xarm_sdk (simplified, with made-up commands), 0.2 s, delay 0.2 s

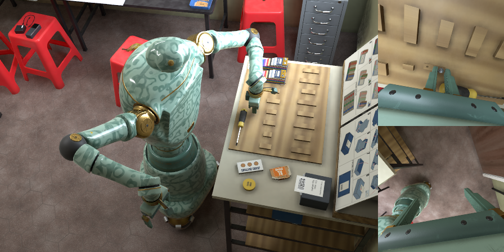R 317 -474 228, 0 0 -100, 0 -100 0, 110. L 363 255 32, 0 1 -100, 29 -96 -1, 18. Base. Camera 871 -901 1701, -36 45 -82, 85 51 -9
right.set_servo_cartesian([316.9, -473.6, 228.2, 180.0, 0.0, 0.0])
right.set_gripper_position(850)
left.set_servo_cartesian([362.5, 255.1, 32.4, -179.7, -0.2, 16.8])
left.set_gripper_position(135)
base.move(0.0, 0.0, 0.0)

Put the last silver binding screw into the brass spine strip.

right.set_servo_cartesian([317.1, -473.7, 228.1, 180.0, 0.0, 0.0])
left.set_servo_cartesian([362.5, 255.0, 28.0, -179.7, -0.2, 16.8])
base.move(0.0, -0.1, 0.0)
